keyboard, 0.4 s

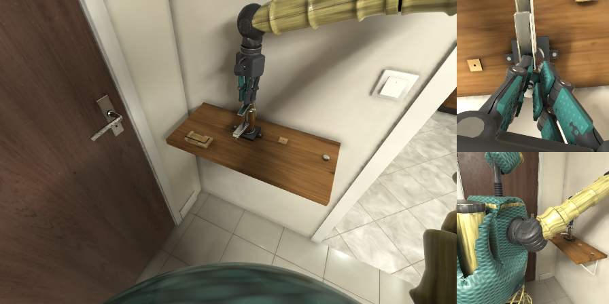R 68 408 653, 0 100 -1, -66 1 75, 12. Base. Head -4 47. Camera 586, 0 73 68, 100 0 0

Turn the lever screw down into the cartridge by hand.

> d4 f8 s2 q16 x12
